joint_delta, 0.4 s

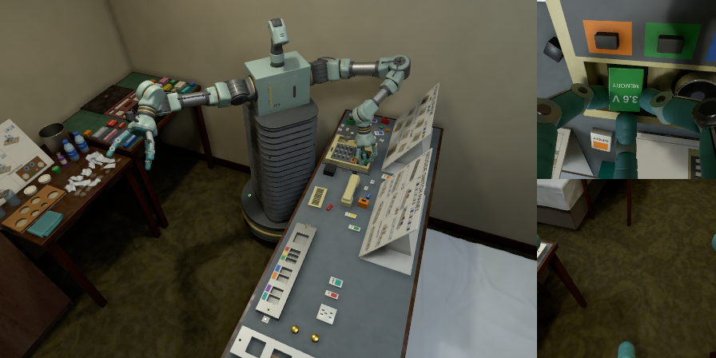R joints 151 83 -111 88 -142 91 -58, 485 -684 436, 76 -43 -49, -64 -63 -44, 142, tips 0 -82 147, 71 41 147, -71 41 147. L joints 109 54 -127 129 -135 76 -136, 448 272 37, 30 4 -95, -92 27 -28, 18, tips 0 20 146, 20 -11 147, -7 -5 142. Torso joints 292. Base. Camera 1443 -535 1182, -67 21 -71, 35 93 -6

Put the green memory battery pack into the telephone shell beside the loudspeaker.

Rt500500500m500500500 L500502498507496501501485t500493497i494506497m500500500 B500500500
